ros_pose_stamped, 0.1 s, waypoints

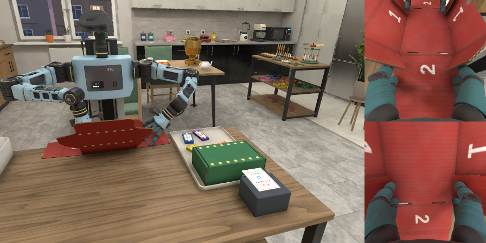R 451 -83 827, 5 18 -98, 100 -1 5, 112, tips 19 -65 131, 19 65 132, -19 65 131, -19 -66 131. L 452 175 826, -1 -73 -68, -100 0 1, 112, tips 19 66 131, 19 -66 131, -19 -66 131, -19 67 131. Base. Camera 1531 31 1371, -88 27 -40, 28 96 2
right_pose: {position: {x: 0.4515, y: -0.0825, z: 0.8271}, orientation: {x: -0.705, y: -0.702, z: -0.085, w: 0.046}}
right_gripper: {position: 0.1117}
right_thumb: {thumb_x: 0.0186, thumb_y: -0.0652, thumb_z: 0.1311}
right_index: {index_x: 0.0186, index_y: 0.0650, index_z: 0.1316}
right_middle: {middle_x: -0.0186, middle_y: 0.0654, middle_z: 0.1313}
right_ring: {ring_x: -0.0186, ring_y: -0.0659, ring_z: 0.1313}
left_pose: {position: {x: 0.4520, y: 0.1751, z: 0.8264}, orientation: {x: 0.649, y: -0.648, z: 0.278, w: 0.285}}
left_gripper: {position: 0.1117}
left_thumb: {thumb_x: 0.0186, thumb_y: 0.0659, thumb_z: 0.1305}
left_index: {index_x: 0.0186, index_y: -0.0665, index_z: 0.1309}
left_middle: {middle_x: -0.0186, middle_y: -0.0663, middle_z: 0.1306}
left_ring: {ring_x: -0.0186, ring_y: 0.0669, ring_z: 0.1307}
base: {forward: 0.0000, left: 0.0000, turn_left: 0.000}

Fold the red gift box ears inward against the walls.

right_pose: {position: {x: 0.4518, y: -0.0792, z: 0.8266}, orientation: {x: -0.706, y: -0.703, z: -0.077, w: 0.041}}
right_thumb: {thumb_x: 0.0190, thumb_y: -0.0662, thumb_z: 0.1311}
right_index: {index_x: 0.0186, index_y: 0.0654, index_z: 0.1315}
right_middle: {middle_x: -0.0186, middle_y: 0.0660, middle_z: 0.1314}
right_ring: {ring_x: -0.0186, ring_y: -0.0659, ring_z: 0.1314}
left_pose: {position: {x: 0.4509, y: 0.1747, z: 0.8214}, orientation: {x: 0.650, y: -0.647, z: 0.282, w: 0.282}}
left_thumb: {thumb_x: 0.0186, thumb_y: 0.0659, thumb_z: 0.1315}
left_index: {index_x: 0.0186, index_y: -0.0663, index_z: 0.1310}
left_middle: {middle_x: -0.0186, middle_y: -0.0656, middle_z: 0.1312}
left_ring: {ring_x: -0.0186, ring_y: 0.0654, ring_z: 0.1314}
base: {forward: 0.0003, left: -0.0007, turn_left: 0.000}
